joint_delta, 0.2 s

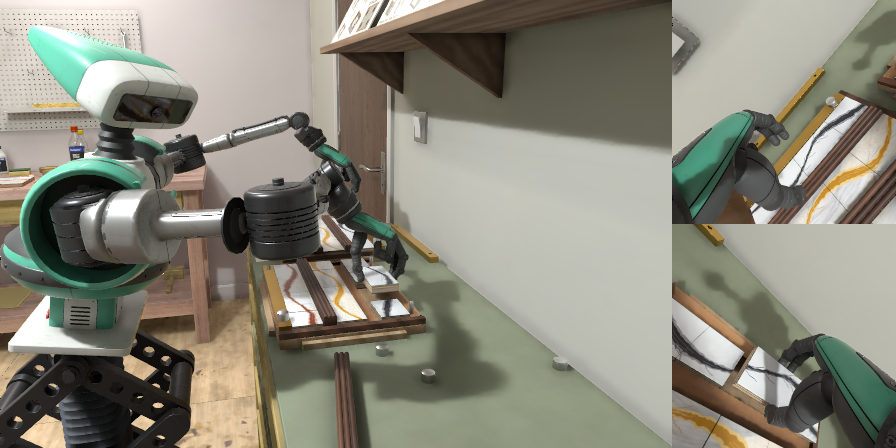R joints 105 31 -93 106 57 -86 74, 544 -51 89, 0 -13 -99, 100 0 0, 51, tips 15 14 124, 24 80 125, 6 80 126, -10 43 56, -22 42 51. L joints 108 76 -83 91 94 -68 -4, 564 399 171, -1 1 -100, -95 32 1, 64, tips 15 -8 124, 24 -87 125, 6 -87 125, -10 -40 66, -21 -39 60. Torso joints 203. Base. Camera 247 -1043 463, 20 95 -25, 98 -22 -2

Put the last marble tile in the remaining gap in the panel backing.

R489499494500487507506485t500509499i499494500m501496499r500499501l500500500 L500500500500500500499501t500500500i500501500m500500500r500500500l500500500 B500500500
